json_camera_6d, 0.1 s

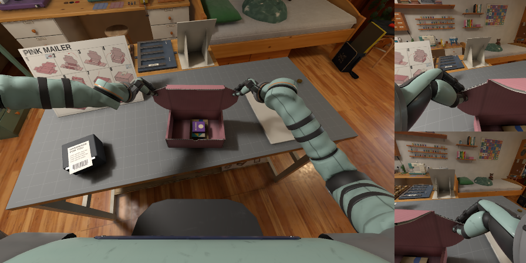R 147 -150 619, -63 21 75, 33 -80 50, 0, tips 12 34 104, 17 42 105, 5 45 105. L -162 -151 620, 63 20 75, 33 80 -50, 0, tips 11 -33 104, 17 -42 105, 5 -45 106. Base. Head 0 55. Camera 626, 0 -54 -84
{"right": {"position": [0.147, -0.150, 0.619], "rotation": [-0.704, -0.563, -0.433, 0.335, -0.800, 0.498], "gripper": 0.000, "thumb": [0.012, 0.034, 0.104], "index": [0.017, 0.042, 0.105], "middle": [0.005, 0.045, 0.105]}, "left": {"position": [-0.162, -0.151, 0.620], "rotation": [0.702, -0.560, -0.440, 0.328, 0.803, -0.497], "gripper": 0.000, "thumb": [0.011, -0.033, 0.104], "index": [0.017, -0.042, 0.105], "middle": [0.005, -0.045, 0.106]}, "base": [0.000, 0.000, 0.000], "head": [0.002, 0.959]}

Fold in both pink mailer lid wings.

{"right": {"position": [0.139, -0.140, 0.614], "rotation": [-0.640, -0.675, -0.367, 0.508, -0.730, 0.457], "gripper": 0.000, "thumb": [0.016, 0.057, 0.091], "index": [0.016, 0.025, 0.096], "middle": [0.004, 0.038, 0.101]}, "left": {"position": [-0.155, -0.140, 0.614], "rotation": [0.648, -0.664, -0.372, 0.495, 0.739, -0.457], "gripper": 0.000, "thumb": [0.016, -0.058, 0.092], "index": [0.016, -0.027, 0.097], "middle": [0.004, -0.033, 0.100]}, "base": [0.000, 0.000, 0.000], "head": [0.001, 0.959]}
